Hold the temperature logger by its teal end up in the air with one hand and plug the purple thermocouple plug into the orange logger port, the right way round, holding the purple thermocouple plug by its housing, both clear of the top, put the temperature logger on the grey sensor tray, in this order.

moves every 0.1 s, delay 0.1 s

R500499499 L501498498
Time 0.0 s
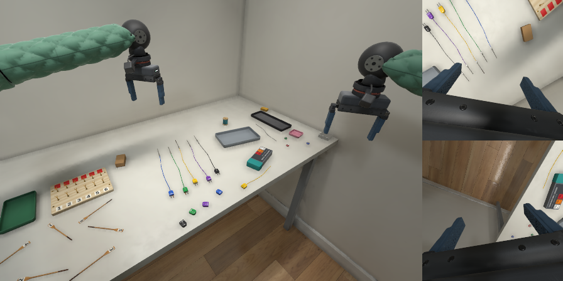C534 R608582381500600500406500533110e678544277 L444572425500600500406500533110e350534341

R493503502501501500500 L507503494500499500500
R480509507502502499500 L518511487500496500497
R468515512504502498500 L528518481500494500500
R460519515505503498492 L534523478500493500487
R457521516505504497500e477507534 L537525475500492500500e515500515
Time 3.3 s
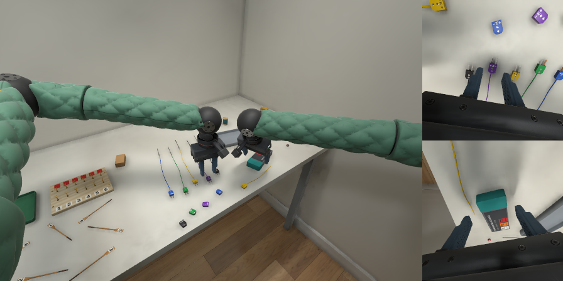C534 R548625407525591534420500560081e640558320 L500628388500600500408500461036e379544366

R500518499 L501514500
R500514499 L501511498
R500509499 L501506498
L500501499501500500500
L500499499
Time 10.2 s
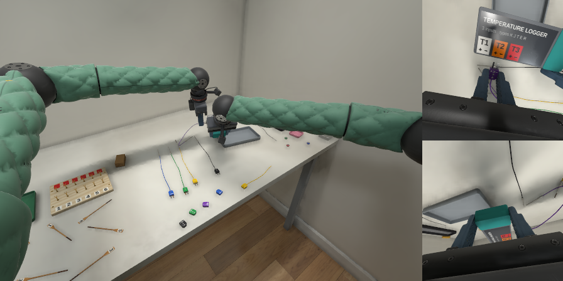C534 R511613434493581558402504482057e619553332 L491610452501598518518518403015e387539369

hold
L503496499501499500500
L505495500501498500500
L506496500500498500500
L506497500
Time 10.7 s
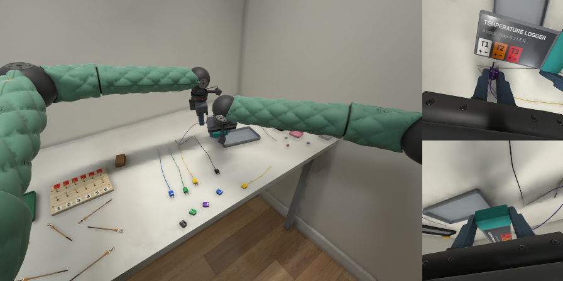C534 R511613434493581558402504482057e619553332 L492609452501598519520518404015e388538369

L505498500
L504498499
L504498499
L505497499
hold
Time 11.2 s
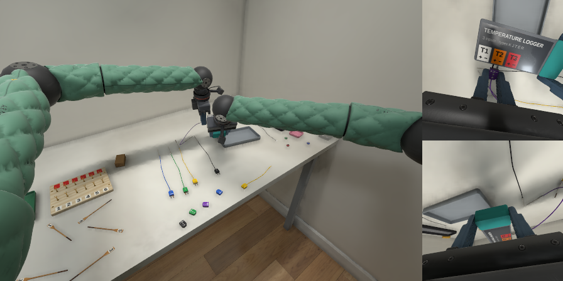C534 R511613434494581558402504483057e619553332 L494609453501598519521518404015e390538370

hold
hold
R500498499500498500500 L505498499
R501498499500497500500 L509498500
R501498499 L512497500501501499500
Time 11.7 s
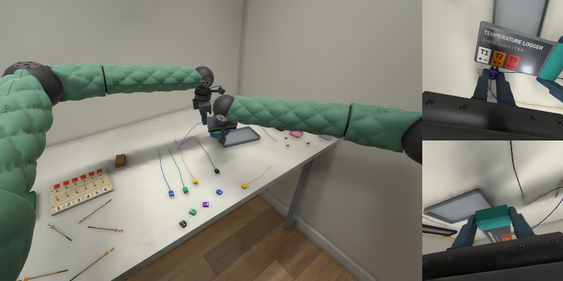C534 R512613435494582558402505483057e619553332 L495609453501598519521518404015e391538371

R500498499501496500500 L513497500501501498500
R498498499500495500500 L514497500e515504507
R497498499500494500500 L514497500500501498500e516502507
L512496499
L507497497
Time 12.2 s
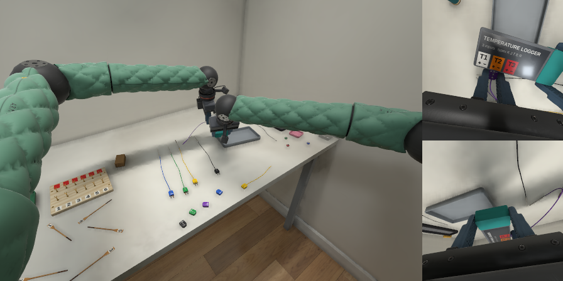C534 R513613435494581558402505482058e620553331 L500609455501598519521518404015e395538372

R492498497500497501500 L500497496500500499500
R491498497500499501500 L494497495500500500500
R493498497 L492498495
R496499498500500500500e493502503 L493498495
L496498496
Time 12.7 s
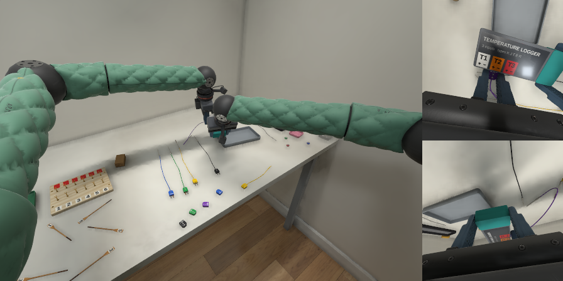C534 R511613434493581557402504481058e619553331 L497609454501598519521519404015e393538371

R502498500
L500498498499500501500
hold
hold
L502498498
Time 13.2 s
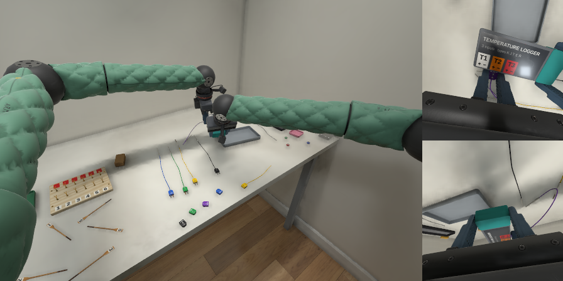C534 R510613434492582557402504481058e619552332 L496608454501598519521518404015e392538371

L504498499
L504498499
hold
L501498498
hold
L502498498
R501497500501499500500 L506498499500500499500
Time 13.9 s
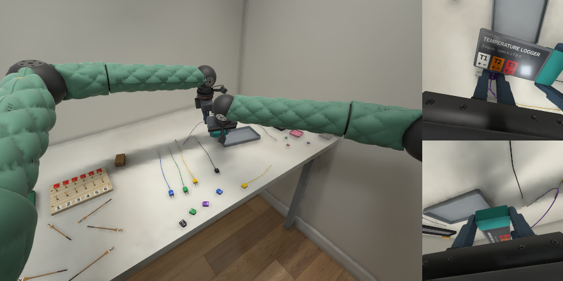C534 R511613434493582557402505482058e619552331 L497608454501598519521518404015e393538371

R501497500501497500500 L511498500
R501497500501496500500 L514497500501500498500
R499497500501494500500 L515497499501500497500e513502506
L512497498e512504506
R492497498 L508497497e510504505
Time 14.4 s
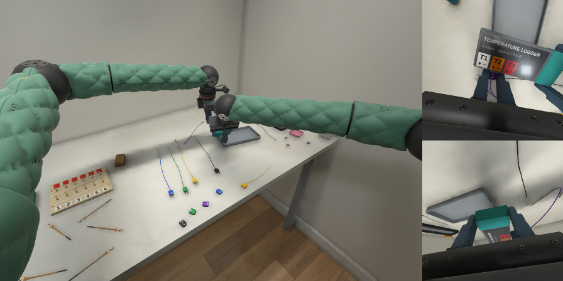C534 R514613435494582558402506483058e620552331 L500609455501598519521519404015e395538372

R490498497500496501500 L502498496499501499500e506506503
R489498497500498501500 L497497495499500500500e503506502
R492498497501498501500 L495498494e502506502
R495498498501498501500 L496498495
L498498496500500500500
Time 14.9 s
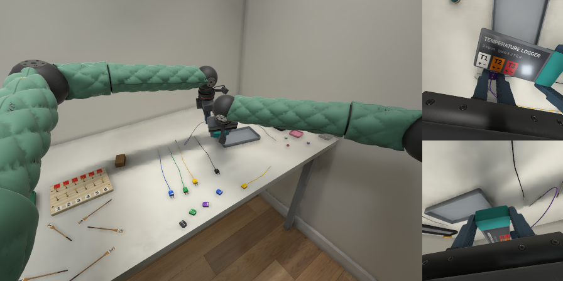C534 R512613434494582558402505483058e619552331 L498609454501598519521519404015e394538372

R499498499500500501500
hold
R500498500 L501498498
L501498498499500499515
hold
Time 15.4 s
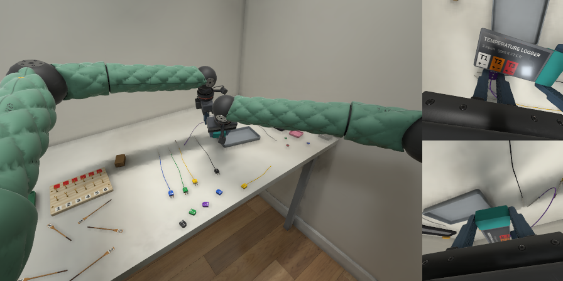C534 R511613434493582557402504482058e619552331 L497609454500598519521519404015e393538372

L501498497500500500500
hold
R501498499501500500500 L500495498
L496485494
R500498499500501500500 L490473488500500500514
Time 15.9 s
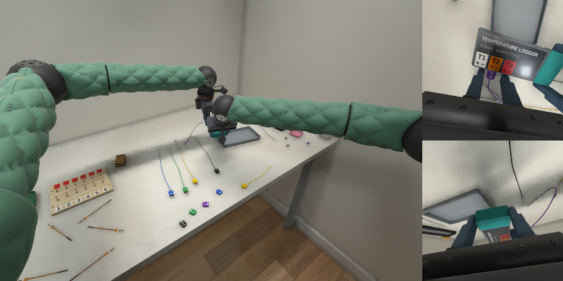C534 R511613434493581558402504482058e619553331 L498609453501598519521518404030e393538371

R501497499500505500500 L482465480e483489490
R502497501500510501500 L475464474500500500512
R504498504499515502500 L469466470
R505499506498517502500 L467472469499500500512
R507500508498518502500 L465475468e468498479
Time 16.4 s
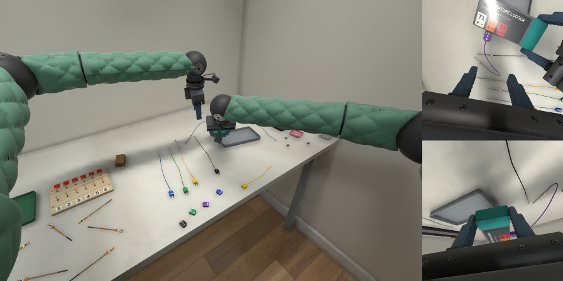C534 R512613436500582557400502496058e616553333 L487593443501598519521519404056e379532364

R508501509499519502500 L464477466500500500512
R507501509499519502500e477506509 L463479465
R507500509499519502500 L463481466499500501512
R507500510498519501500 L469485472
R507503510498519501500 L478491479
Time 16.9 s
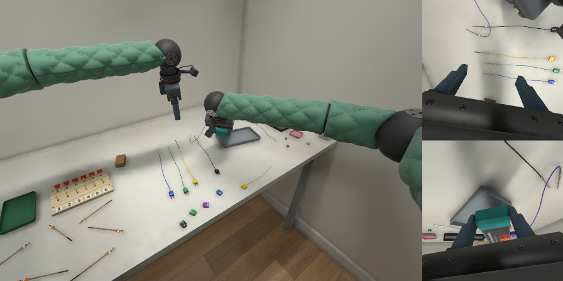C534 R515615441515585551405499530058e608555336 L467582426501598519521519404092e359532349

R507504511499519502500e472508509 L489494488e494505495
R508504511499518502500 L498497496500500500500e500501500
R508503510499518502500 L501498499
R507504509499519502500
R505504509499519501500 L500498498
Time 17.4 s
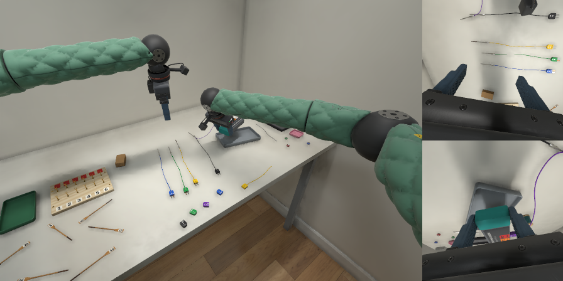C534 R520618447529587540421498562058e597557340 L462579421501598519521518404092e354533344

R505505509498519501500
R505506508498519502500
R505507506499518502500e466512506
R505508505499518502500e466510505
R504507504499517501500
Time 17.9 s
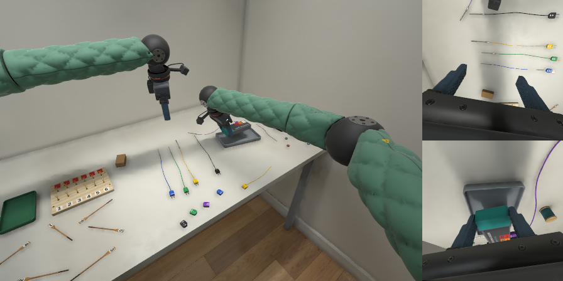C534 R522623453537590524448499585058e585562342 L462580421501598519521518404092e354533344

R503506502499514501500
R501503501499510501500
R502501499500505500500
hold
hold
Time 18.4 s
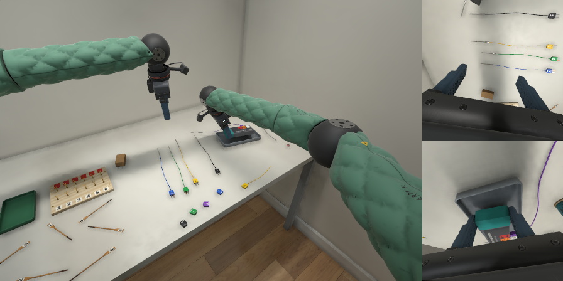C534 R523625454539591513468500595058e576564343 L462579421501598519521518404092e354533343

hold
hold
hold
hold
hold
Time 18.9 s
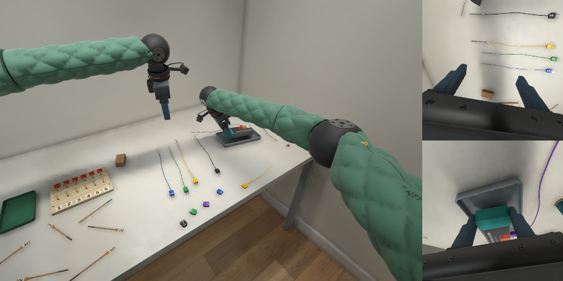C534 R523625454540591514468500595058e576564343 L462579421501598519521518404092e354533344

hold
hold
hold
hold
hold
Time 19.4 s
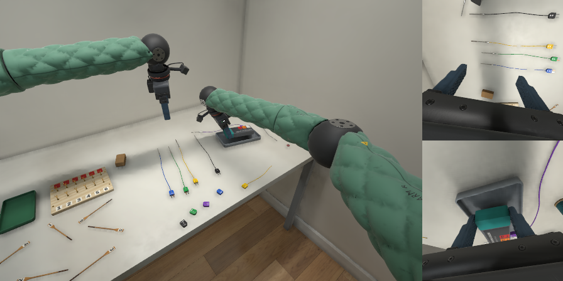C534 R523625454540591514468500595058e576564343 L462579421501598519521518404092e354533344

hold
hold
hold
hold
hold
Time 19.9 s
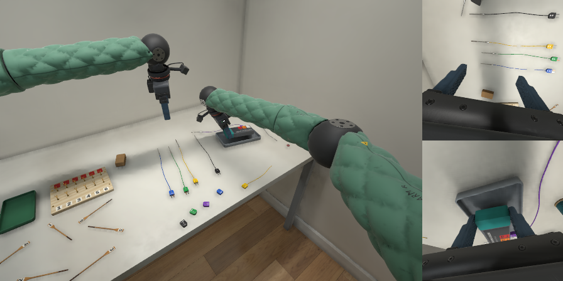C534 R523625454540591514468500595058e576564343 L462579421501598519521518404092e354533344

hold
hold
hold
hold
hold
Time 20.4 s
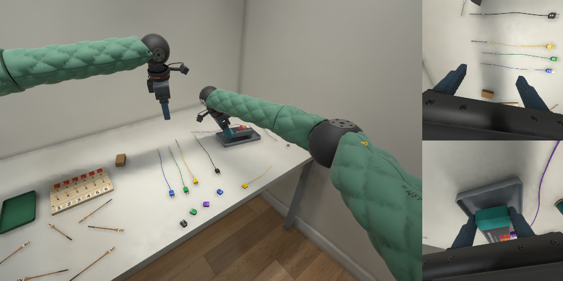C534 R523625454540591514468500595058e576564343 L462579421501598519521518404092e354533344

hold
hold
hold
hold
hold
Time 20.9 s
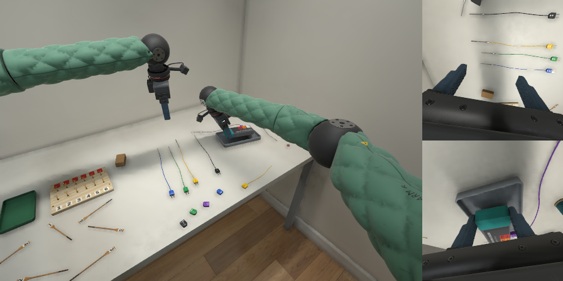C534 R523625454540591514468500595058e576564343 L462579421501598519521518404092e354533344

hold
hold
hold
R500503499500501500500
R500508498
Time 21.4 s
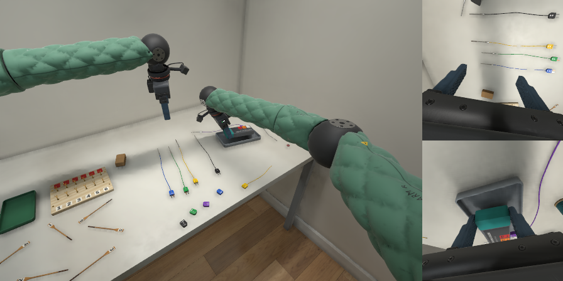C534 R523625454540591514468500595058e576564343 L462579421501598519521518404092e354533344

R500511498
R502511499
R501508499
R501504498
hold
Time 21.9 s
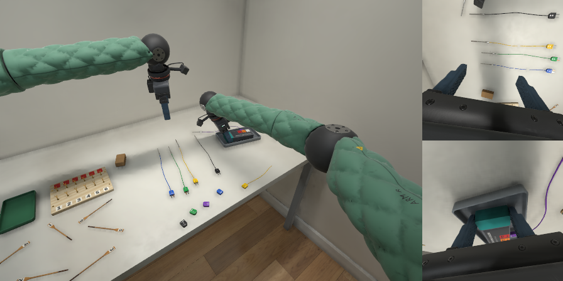C534 R523631454540591513469500595058e575568343 L462579421501598519521518404092e354533344

hold
hold
R500498499500500500510
R500499499500500500508
hold
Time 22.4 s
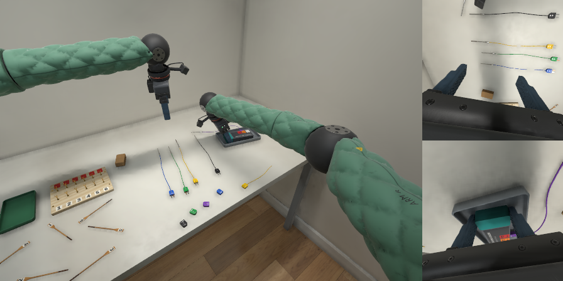C534 R523632454540591513469500595058e575568343 L462579421501598519521518404092e354533344

hold
R500491498
R499478497e489492501
R496463497500500500522e488483501
R495452496e485479503
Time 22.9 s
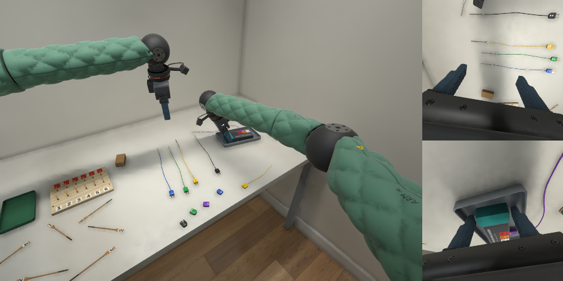C534 R523629454540591513469500595066e575566343 L462579421501598519521518404092e354533343

R492445495500500500540e485477502
R492442496500500500540e483475501
R493452496500500500519e483481500
R494459497
R497475497
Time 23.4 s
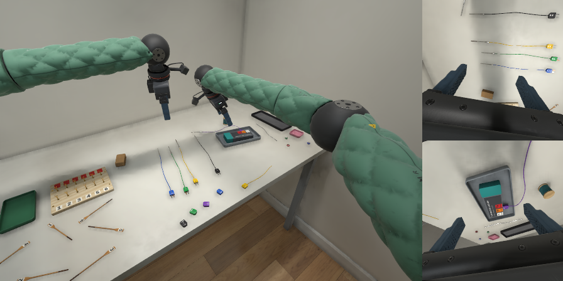C534 R519602453540591514469499595110e575551344 L462579421501598519521518404092e354533344

R499488498
R500496498
hold
hold
hold
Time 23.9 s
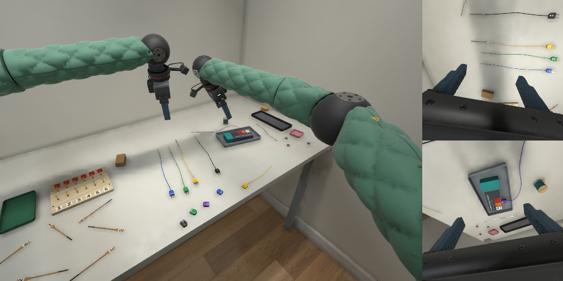C534 R518596453540591513469500595110e574548344 L462579421501598519521518404092e354533344

hold
hold
hold
hold
hold
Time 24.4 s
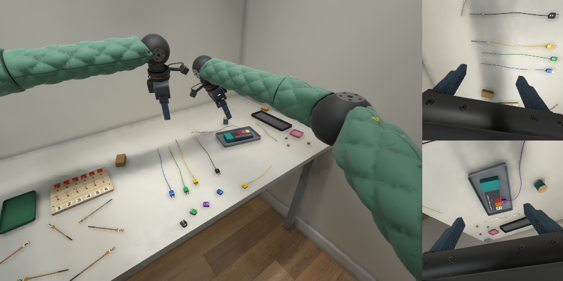C534 R518596453540591513469500595110e574548344 L462579421501598519521518404092e354533344

hold
hold
hold
hold
hold
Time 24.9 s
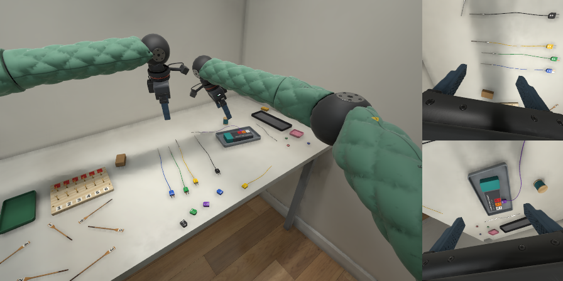C534 R518596453540591513469500595110e574548344 L462579421501598519521518404092e354533344

hold
hold
hold
hold
hold
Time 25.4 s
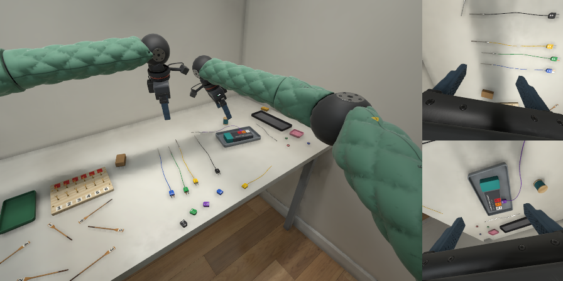C534 R518596453540591513469500595110e574548344 L462579421501598519521518404092e354533344

done
